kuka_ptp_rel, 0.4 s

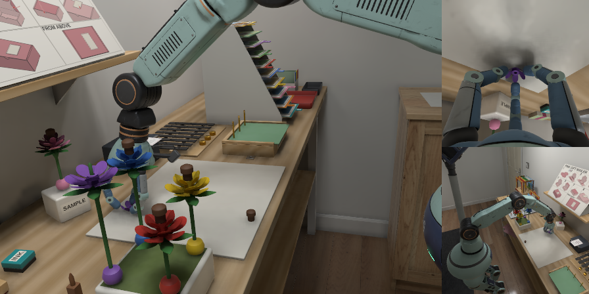R joints 0 56 66 10 40 -100, 667 30 826, 19 12 -98, -6 99 11, 30, tips 0 -22 147, 20 12 147, -20 12 146. Torso joints 284. Base. Camera 191 677 1236, 34 -87 -36, -94 -33 -7

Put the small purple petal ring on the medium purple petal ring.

PTP_REL {A1 0.00, A2 -3.02, A3 0.61, A4 -0.49, A5 2.38, A6 0.65}
GRIP(27.8)
